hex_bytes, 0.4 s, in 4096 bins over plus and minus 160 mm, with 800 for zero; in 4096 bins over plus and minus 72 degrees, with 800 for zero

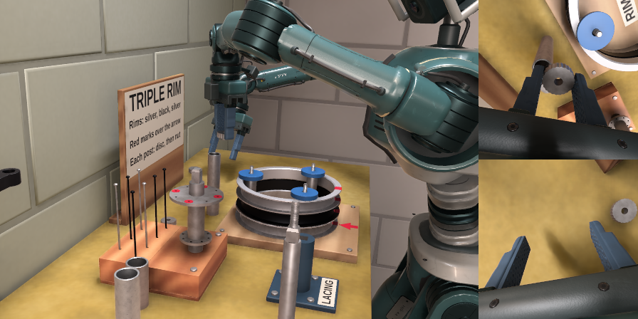R -32 375 1316, -25 92 -31, -77 0 63, 71. L -23 250 1050, 2 100 -1, 50 -2 -86, 34. Base. Camera 456, 1 29 96, 100 -4 0

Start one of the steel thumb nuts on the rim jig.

82CBF79017D188F8645AC8E89159C67FC7F6783FFF800800800
